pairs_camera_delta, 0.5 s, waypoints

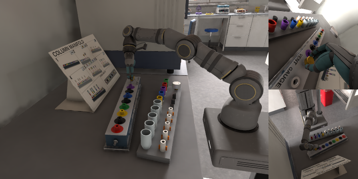R -15 -66 890, 4 89 45, -15 45 -88, 20, tips 13 21 105, 20 54 106, 5 53 105. Base. Camera 431, -4 -90 -44

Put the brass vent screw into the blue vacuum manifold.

position x=-1 y=+0 z=+1 rotation rx=+1.7 ry=+41.2 rz=+20.3 grip=-15 thumb thumb_x=+3 thumb_y=+19 thumb_z=-6 index index_x=-2 index_y=-13 index_z=-4 middle middle_x=-1 middle_y=-7 middle_z=-2 | base forward=+0 left=+0 turn_left=+0.0
